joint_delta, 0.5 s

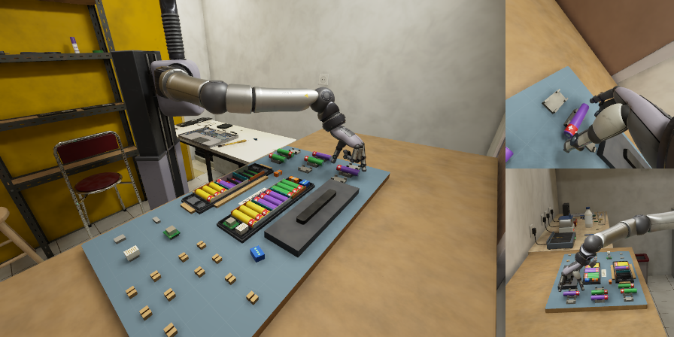R joints 82 49 94 60 -125 -64 59, 648 -374 54, 0 0 -100, 77 -63 0, 54, tips 12 -6 104, 13 84 105, 5 37 62, -8 33 55. Torso joints 756. Base. Camera 420 -1004 350, -8 90 -44, 100 7 -4

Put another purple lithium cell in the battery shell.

R493499495499498510508499t500502500i500498500m500499500r500500500 B500500500
